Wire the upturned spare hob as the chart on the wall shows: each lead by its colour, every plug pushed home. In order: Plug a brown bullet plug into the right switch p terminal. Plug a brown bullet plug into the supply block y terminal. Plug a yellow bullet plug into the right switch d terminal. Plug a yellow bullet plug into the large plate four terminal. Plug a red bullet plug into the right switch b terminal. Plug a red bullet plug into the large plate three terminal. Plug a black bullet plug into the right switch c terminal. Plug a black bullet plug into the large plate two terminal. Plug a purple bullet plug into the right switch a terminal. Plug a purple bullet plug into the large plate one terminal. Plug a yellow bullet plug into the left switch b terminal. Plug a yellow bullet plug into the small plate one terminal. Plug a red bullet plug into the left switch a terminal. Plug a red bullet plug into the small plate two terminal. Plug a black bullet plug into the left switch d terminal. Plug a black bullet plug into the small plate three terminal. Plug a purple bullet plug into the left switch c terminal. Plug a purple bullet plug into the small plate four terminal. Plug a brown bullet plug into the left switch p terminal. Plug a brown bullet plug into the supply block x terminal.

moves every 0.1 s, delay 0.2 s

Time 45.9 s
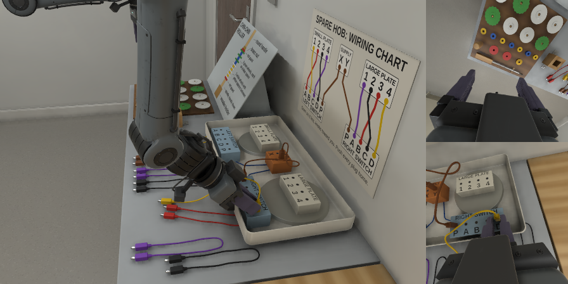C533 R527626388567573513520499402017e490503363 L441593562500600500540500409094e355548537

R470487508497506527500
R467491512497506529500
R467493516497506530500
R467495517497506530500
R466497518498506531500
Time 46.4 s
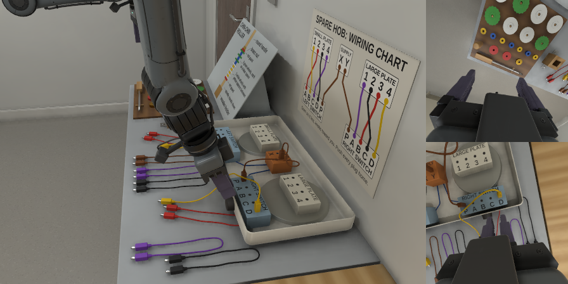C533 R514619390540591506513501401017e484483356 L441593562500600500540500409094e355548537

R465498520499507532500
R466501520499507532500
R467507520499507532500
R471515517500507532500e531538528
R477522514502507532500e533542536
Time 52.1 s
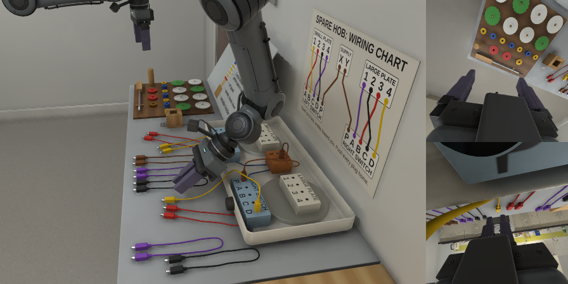C533 R483634412428568485521500402017e513520396 L441593562500600500540500409094e355548537

R496505497500507500500
R492509495500513500500
R490512494500511500500
R492513497500506500500
R495511499
R497507500
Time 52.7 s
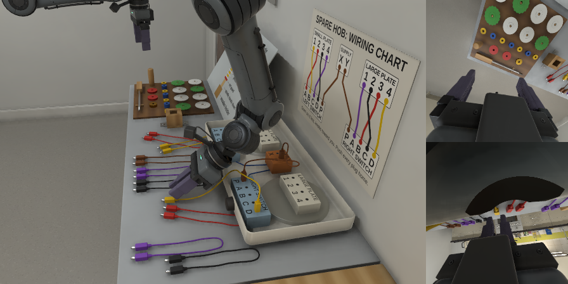C533 R480637410427568495507500400017e510522393 L441593562500600500540500409094e355548537

R498504500
hold
hold
R501500500500500500483
hold
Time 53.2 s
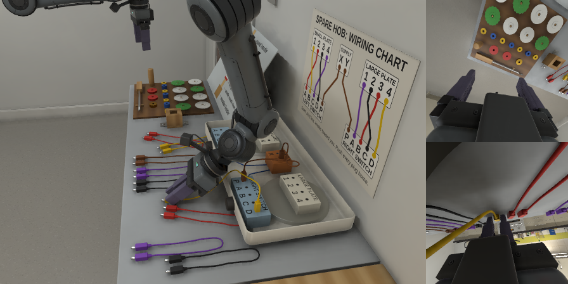C533 R478641410427568496506500400017e509524395 L441593562500600500540500409094e355548537

R500500500
hold
hold
hold
hold
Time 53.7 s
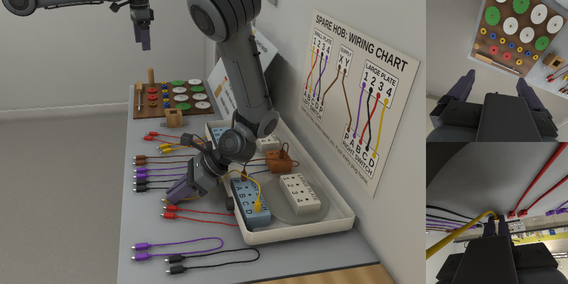C533 R479641410427568496506500400011e509524395 L441593562500600500540500409094e355548537

hold
R500488499500499500500
R500474498500498499500
R502463497500495498500
R502457497501491495500e502464473
R505456496502490488500
R509457496503490482500
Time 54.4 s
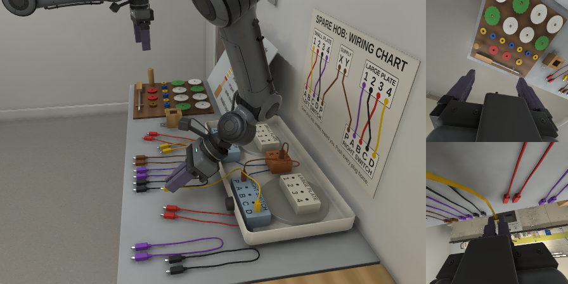C533 R479629409429570492512500401011e509516387 L441593562500600500540500409094e355548537

R518459496505491479500
R528463497506493477500
R538469496506498477500
R546475495506502477500
R551480495506504476500
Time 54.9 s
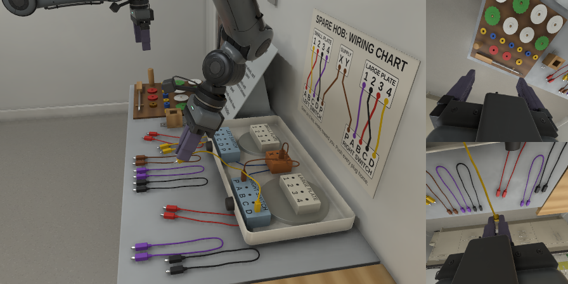C533 R489606407462592489527500404011e500492367 L441593562500600500540500409094e355548537

R552483495506505476500
R551486496505507477500
R548490496504511478500
R544496497503515480500
R541502497501517482500
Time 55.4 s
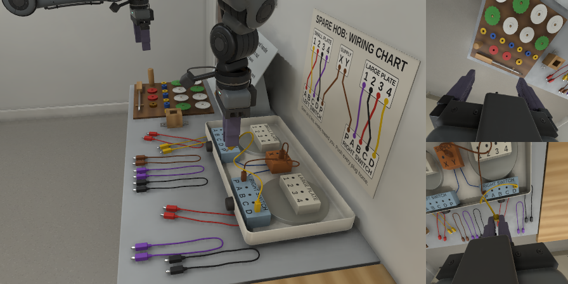C533 R515597404501600500519500402011e484479356 L441593562500600500540500409094e355548537

R538507498500518483500
R537511499499519483500
R535515500498519483500
R533517500496519483500
R531519498495519483500
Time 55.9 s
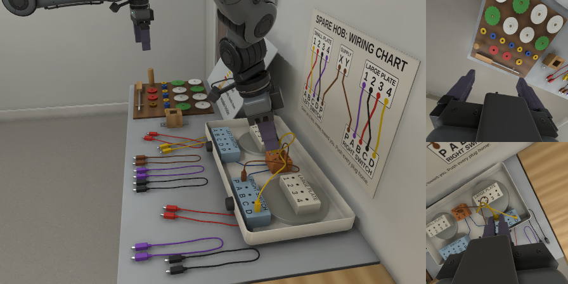C533 R539598403538592493483500401011e486480357 L441593562500600500540500409094e355548537

R529522497494519484500e532528524
R525526496494518487500
R522529496495516490500
R513532496497510495500
R507531496
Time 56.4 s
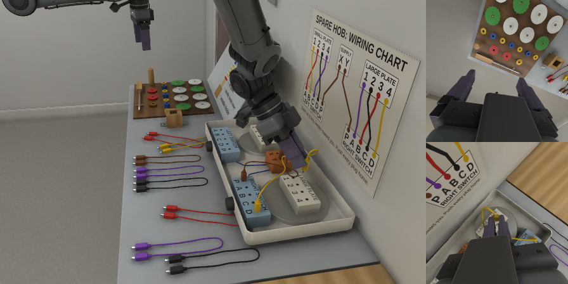C533 R556610401555577468450500413011e501494368 L441593562500600500540500409094e354548537

R503526496
R500519497
R500510499
hold
hold
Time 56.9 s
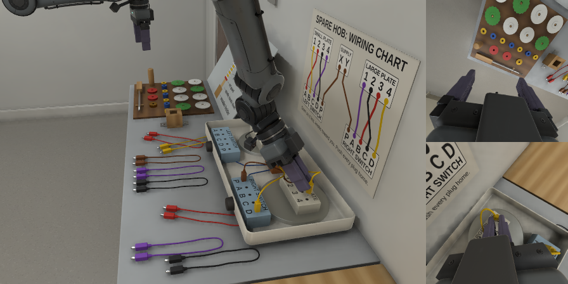C533 R559623399556575464445500416011e506505377 L441593562500600500540500409094e355548537

R499500501
hold
R500503501
R500505501
R499505501
R499505500
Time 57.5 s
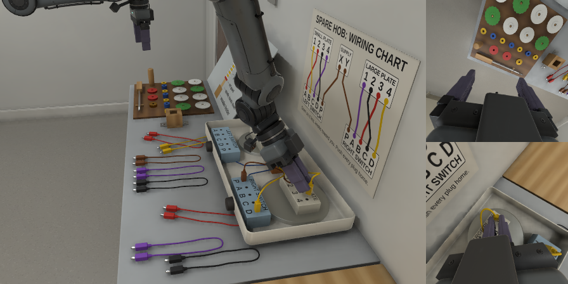C533 R559624399556575464445500416011e507506377 L441593562500600500540500409094e355548537

R500505500
R500505500
R500506500
R500507500
R500508500
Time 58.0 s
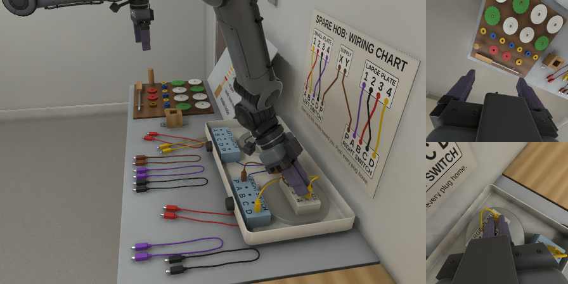C533 R558626399556575464445500417011e507507379 L441593562500600500540500409094e355548537

R500509500
R500509500
hold
hold
R500503500
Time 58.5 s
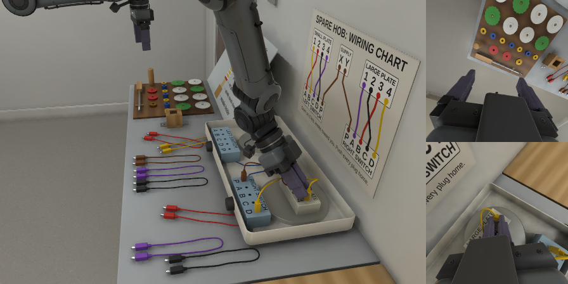C533 R558628399556574463445500417011e507509380 L441593562500600500540500409094e354548537

R500501500501500501510
R500501500500500501506
hold
hold
hold
hold
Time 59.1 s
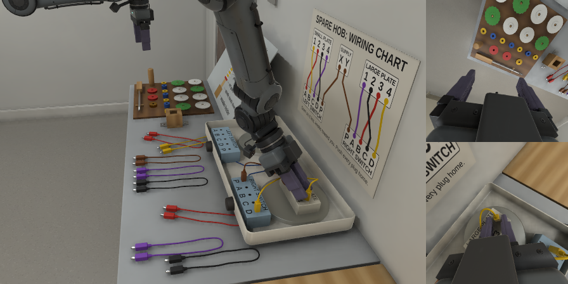C533 R558628399556575463445500417021e507509380 L441593562500600500541500409094e355548537

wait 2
R494490504
R488479508501499501500
R484469511504497505500
R482461514507495511500
R480455513511492519500
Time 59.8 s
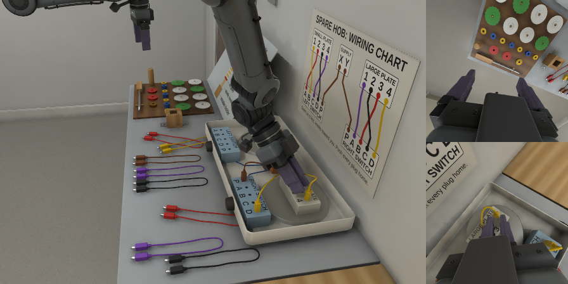C533 R556624401555575464445500416017e506506377 L441593562500600500540500409094e355548537

R475455510513489525500
R459467501513488528500
R444484495513488529500
R437498490511488530500
R436506488510488531500
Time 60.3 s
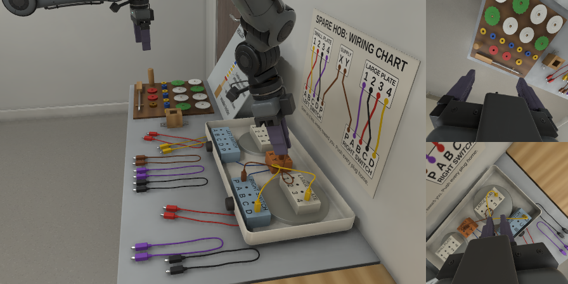C533 R541602406527596488460500408017e495487362 L441593562500600500540500409094e355548537

R437512487509488531500
R439518487507488531500
R445528490505488531500
R453536493504488531500e536543531
R463540496503488530500
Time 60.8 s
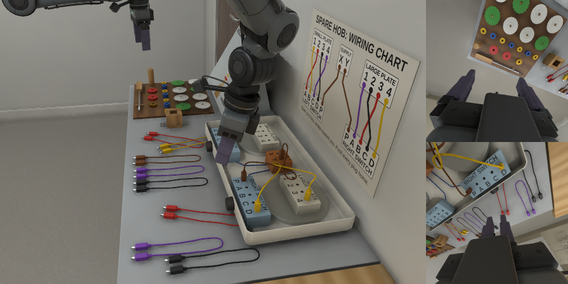C533 R507606399472596505482500402017e491485360 L441593562500600500541500409094e355548537

R475539498501490525500
R480535499500493518500
R485530500500496510500
R490524499
R493518499
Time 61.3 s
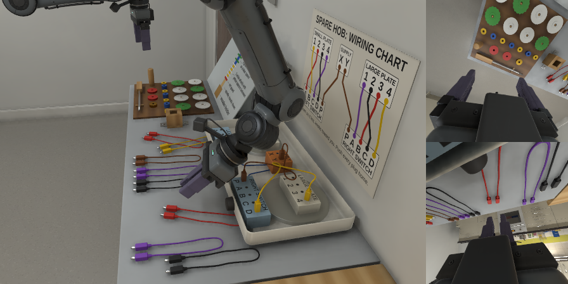C533 R488626397429570500501501400017e508511381 L441593562500600500540500409094e354548537

R497509499
R499502500
hold
hold
R496505498499507500500
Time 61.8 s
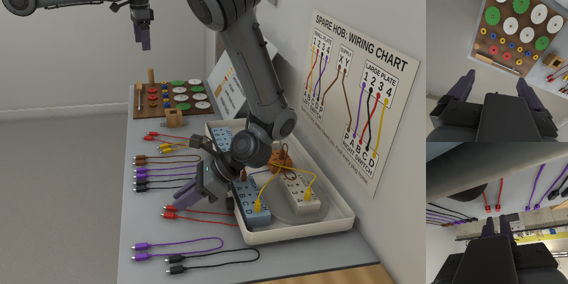C533 R485634397427568499503501400017e508518387 L441593562500600500540500409094e355548537

R492510497499513500500
R490513496500512500500
R492513498500507500500
R494511500
R496508500
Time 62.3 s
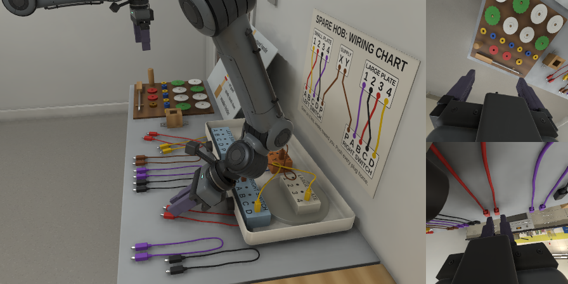C533 R482637396427568508489500401017e505520385 L441593562500600500540500409094e355548537

R498504500
hold
hold
R500500500500500500483
hold
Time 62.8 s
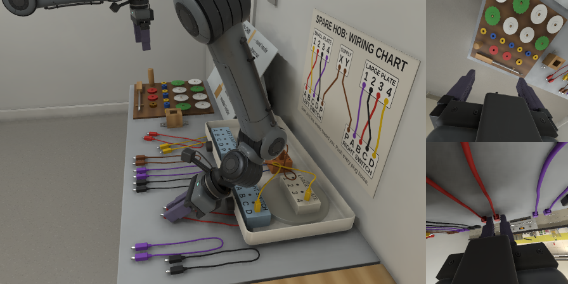C533 R480641396427568510487500401017e504523387 L441593562500600500540500409094e355548537

hold
hold
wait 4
R501493499499499494500
R503486499498498488500
R505482497498497483500
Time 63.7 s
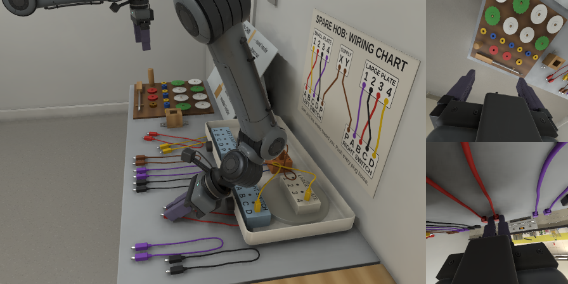C533 R480641396427568510487500401011e504523387 L441593562500600500540500409094e355548537

R507483500499495479500
R508483500499494477500
R510483501499495476500
R512484502500495476500
R516486502500495476500
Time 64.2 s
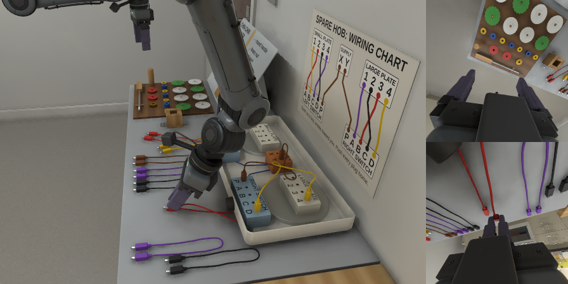C533 R483632395454589502495500400011e497503368 L441593562500600500540500409094e355548537

R520488503500495476500
R522490504501494477500
R523493504502494477500
R525495504502494476500
R525496505502494476500
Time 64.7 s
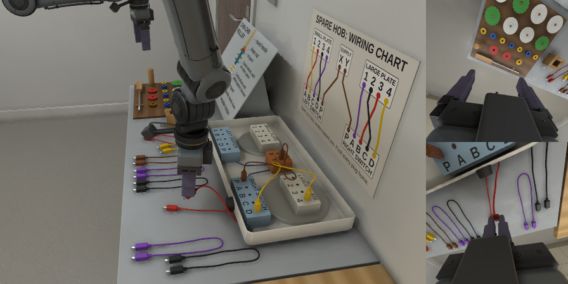C533 R493625397497600500505500400011e489489359 L441593562500600500540500409094e355548537

R525497505503494476500
R525497505504494476500
R525497504504494476500
R526497503504495475500e504530509
R526498503504497477500
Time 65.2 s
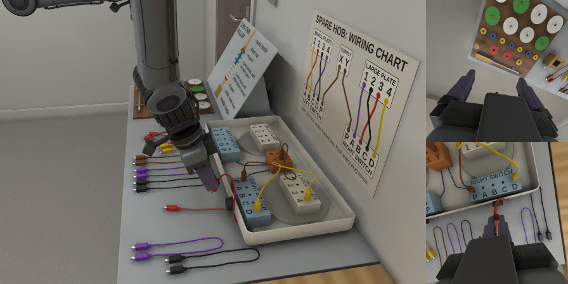C533 R507622399540591507515500401011e486491358 L441593562500600500540500409094e355548537

R528501503503498485500
R526507501501499494500
R523509502500499498500
R516508504
R508505502
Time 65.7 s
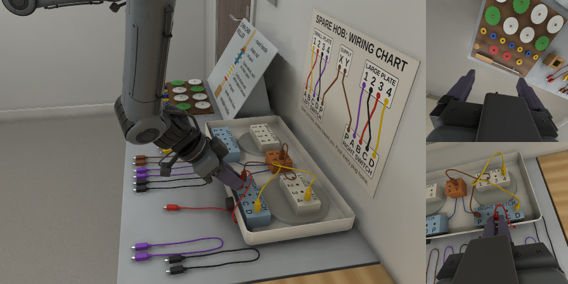C533 R521622400566574513519500402011e488502362 L441593562500600500540500409094e354548537

hold
R500500500
hold
hold
R500502500
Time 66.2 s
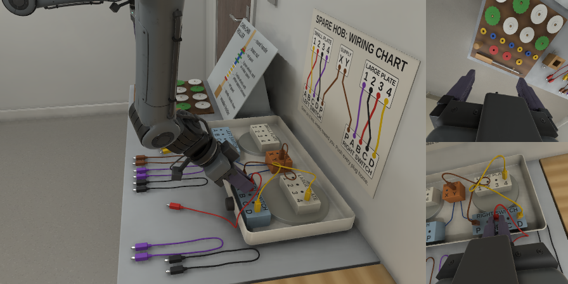C533 R526624401566573514520500402011e489504363 L441593562500600500540500409094e354548537

R500503501
R500504501
R500505500
R500505500
R500505500
R500506500
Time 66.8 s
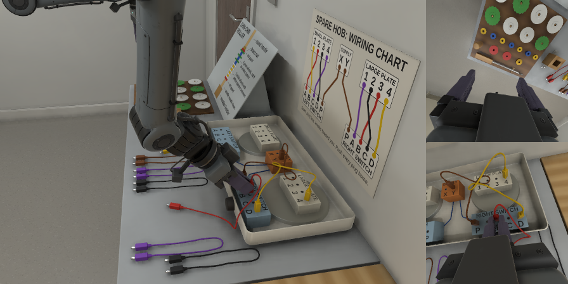C533 R525626401566573514520500402011e489505364 L441593562500600500540500409094e354548537

R500507500
R500508500
R500509500
R500508500
hold
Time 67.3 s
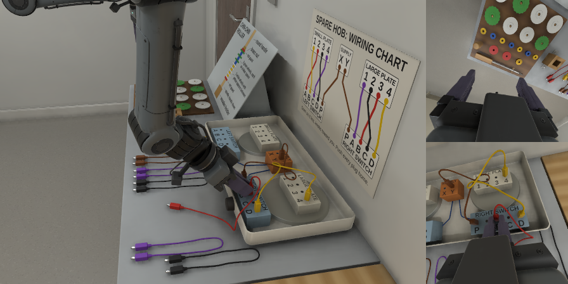C533 R525627401567573514520501402011e489507365 L441593562500600500540500409094e354548537

hold
R500503500
R500501500499500501510
R501501500500500501506
R501501500500500501500
hold
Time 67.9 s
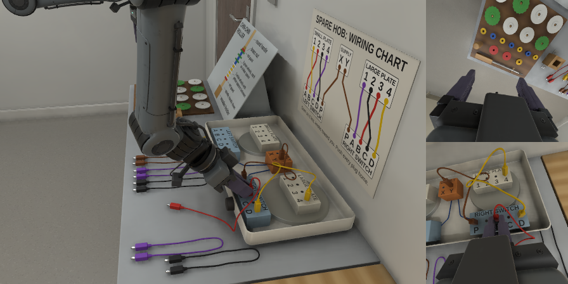C533 R525628401567573514520500402011e489508365 L441593562500600500540500409094e354548537

hold
R500500500
hold
hold
R494492499500500501500
R487484498499501503500
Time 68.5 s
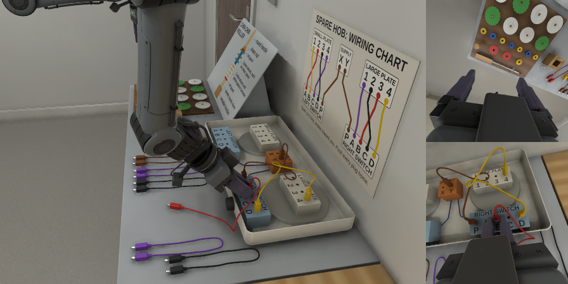C533 R526628401567573514520500402017e489507365 L441593562500600500540500409094e355548537

R482484496498504512500
R480487497497508522500
R478488497497509527500
R475489498498508528500
R472491499498509528500
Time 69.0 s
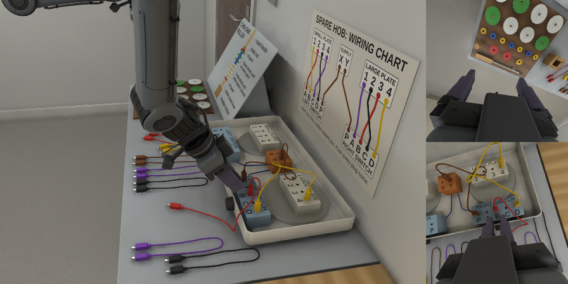C533 R518622400553584508514500401017e488495360 L441593562500600500540500409094e355548537

R469492500499510529500
R468495501500510530500
R468499501501510531500
R470506502502510531500
R474513503503510531500
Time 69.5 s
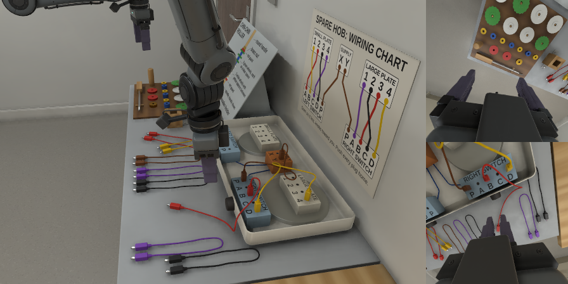C533 R502617400504600501496501400017e488484358 L441593562500600500540500409094e354548537

R480518504504509530500
R486520504505509530500e526539528
R490521503506510529500
R494520504507509526500
R496519503505506518500
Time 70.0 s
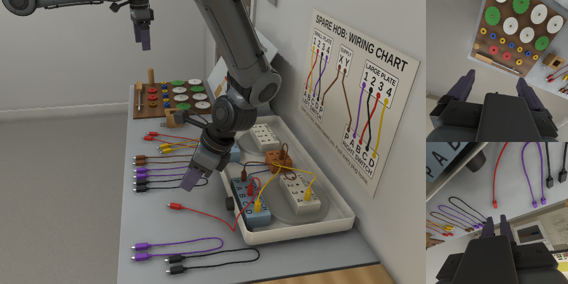C533 R490623401455589510480501402017e498500367 L441593562500600500540500409094e354548537

R499517502502503508500
R500512500
hold
hold
R500501500500499499500
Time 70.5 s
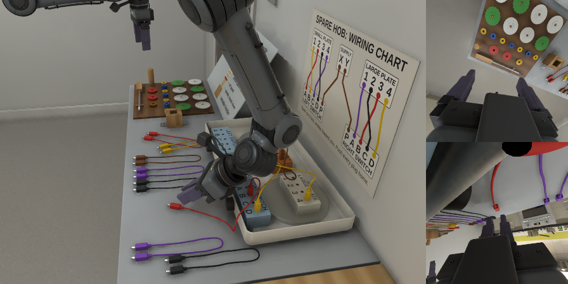C533 R488634403430568523468500405017e505517383 L441593562500600500540500409094e354548537

R496505501500496499500
R491510502500493499500e504504508
R490513504500494499500
R492513503500497500500
R494510501
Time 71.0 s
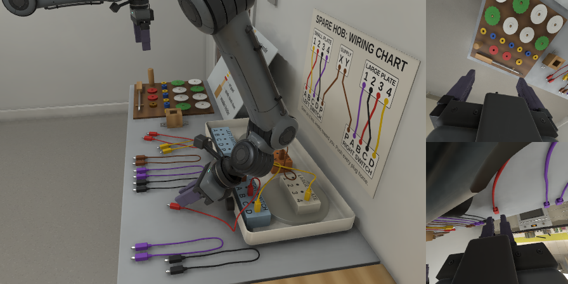C533 R486636403430568519474500403017e505518384 L441593562500600500541500409094e355548537

R496507501
R498504500
hold
hold
R501500500500499499483
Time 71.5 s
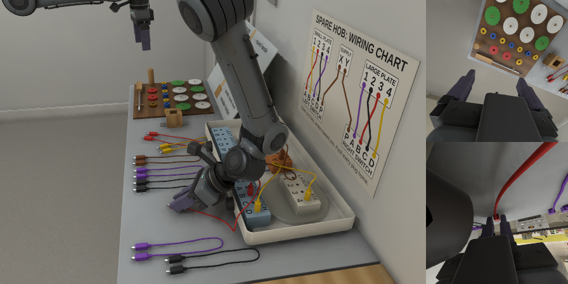C533 R483641404429568517477500403017e505522388 L441593562500600500540500409094e354548537

hold
R500500500500500500500
R500500500
hold
hold
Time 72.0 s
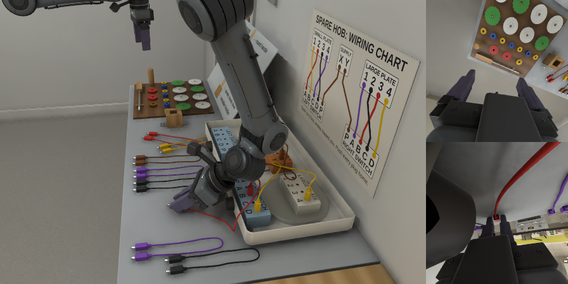C533 R483641404429569517477501403015e505522387 L441593562500600500540500409094e354548537

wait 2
R500488500500498500500
R500476500500495500500
R501466497499488499500
R500461497499482497500
R501462497500481491500
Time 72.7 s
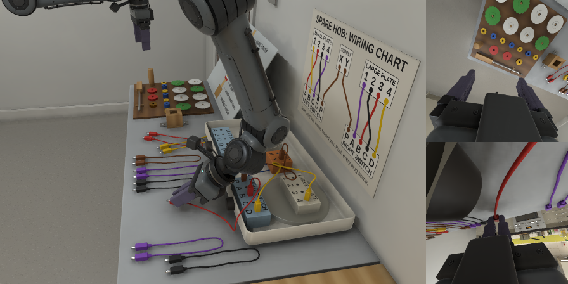C533 R483637404429569515480500402011e505518384 L441593562500600500540500409094e355548537

R503466498500483486500
R507467500501484483500
R513468503503484482500
R521470506504488481500
R528472510505493480500
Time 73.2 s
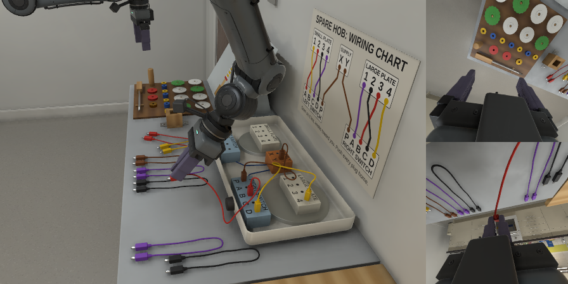C533 R485616403444583492514500401011e502499371 L441593562500600500540500409094e355548537

R536475513505498479500
R543478516506502478500
R546481517506504477500
R547484516505505476500
R545489512504508478500
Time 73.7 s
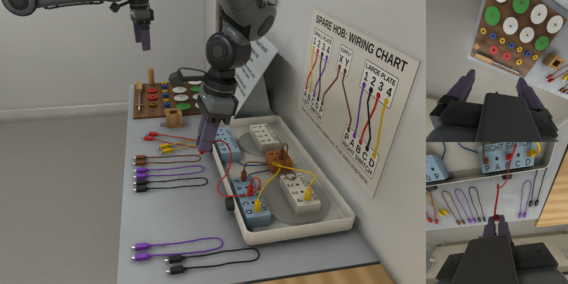C533 R502601409481598495525500403011e492485361 L441593562500600500540500409094e355548537

R542495508503513481500
R539501504502516482500
R537505501501517482500
R535509497500518483500
R533513495499518483500
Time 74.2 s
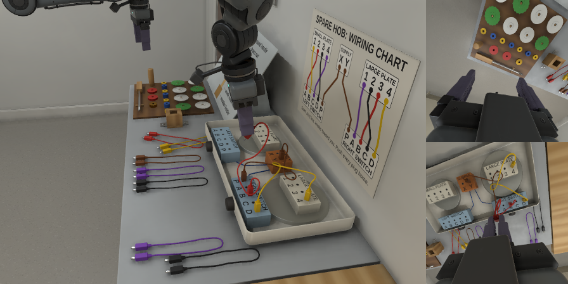C533 R526596414521598500505499400011e489482358 L441593562500600500540500409094e354548537

R532515493497518483500
R530516492496518484500e520520515
R529518492495518484500
R528519492494518484500
R521525491494518488500
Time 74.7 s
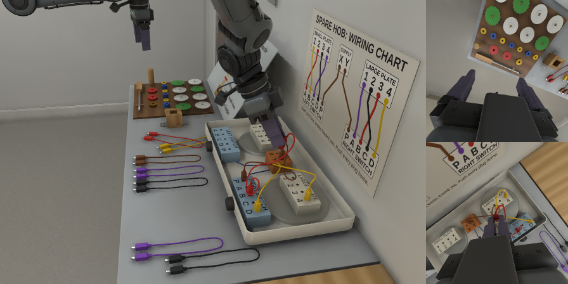C533 R545602412548586485471500404011e496490363 L441593562500600500540500409094e354548537

R518528491495516491500
R512530493497509495500e506529518
R505529494e497523509
R501524494e497515505
R501518497
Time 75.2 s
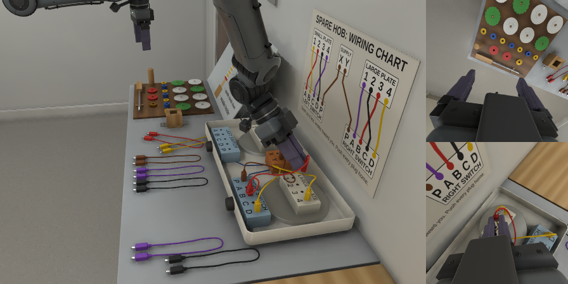C533 R557616407558573462445500416011e505506376 L441593562500600500540500409094e355548537

R500510499
hold
hold
hold
R499489500
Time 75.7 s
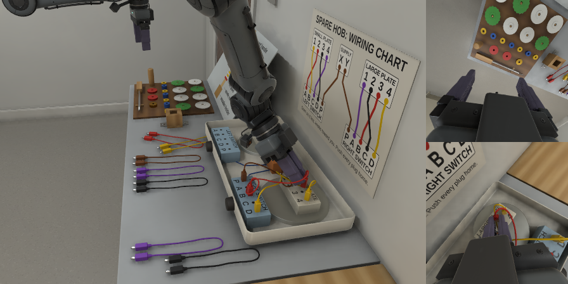C533 R557624406558573462445500416011e505511378 L441593562500600500540500409094e355548537

R499477499
R498472497
R495474497
R490481495
R488489493
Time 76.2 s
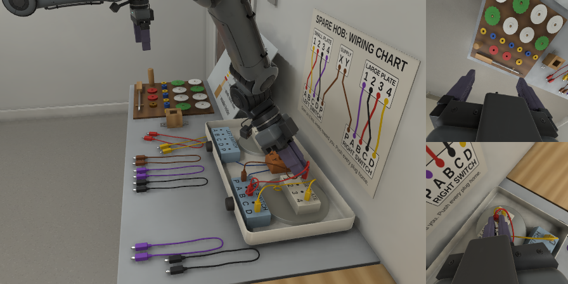C533 R557616405557573463445500416011e503506374 L441593562500600500540500409094e355548537

R492495495
hold
hold
hold
hold
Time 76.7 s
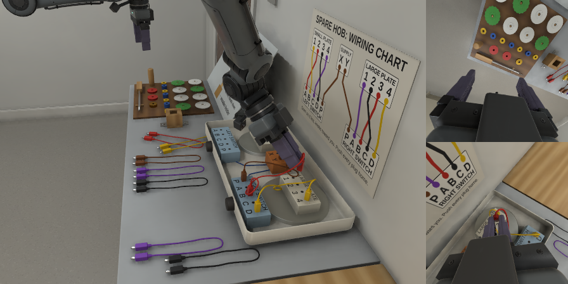C533 R552610403557573463445500416011e500501369 L441593562500600500541500409094e355548537

R505502507
R511504514
R514507517
R512511516
R508518510
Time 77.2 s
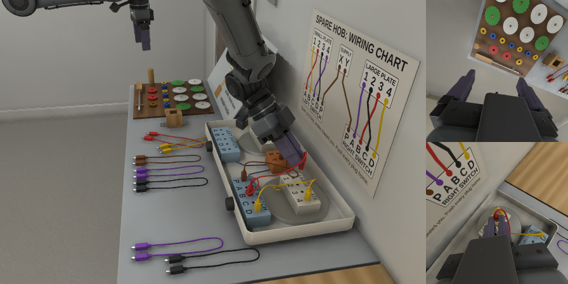C533 R555610406558573463445500416011e501504372 L441593562500600500540500409094e354548537

R503524503499500500500
R499524497
R498519493
R497511489
R496503488
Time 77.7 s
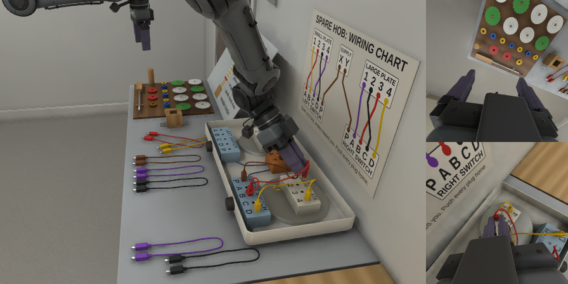C533 R558621410557572462445499416011e504512379 L441593562500600500540500409094e354548537

R498500492
hold
hold
hold
hold
